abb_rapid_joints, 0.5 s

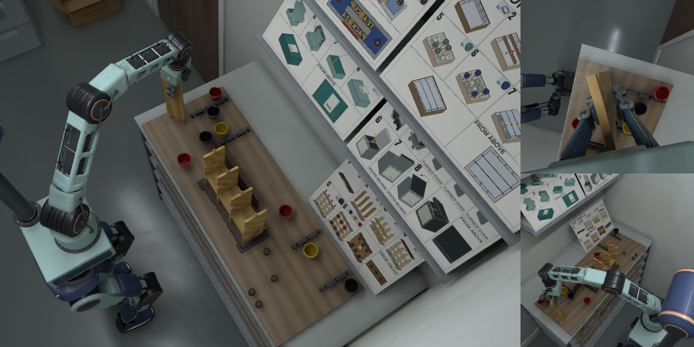R joints -36 38 -19 71 21 75 75, 541 283 221, -8 14 -99, 87 50 0, 22. Torso joints 373. Base. Camera 151 -699 1744, 28 32 -90, 84 -54 7
MoveAbsJ [-35.6,38.3,-18.5,70.9,21.3,75.1,74.7], vmax, fine, tool0;
g_MoveTo 22.1;
Set_torso [373.0];
Set_base [0.0,0.0,0.0];

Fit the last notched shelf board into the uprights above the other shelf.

MoveAbsJ [-20.7,43.9,-10.4,69.6,36.9,80.3,61.8], vmax, fine, tool0;
Set_base [0.0,0.1,0.0];
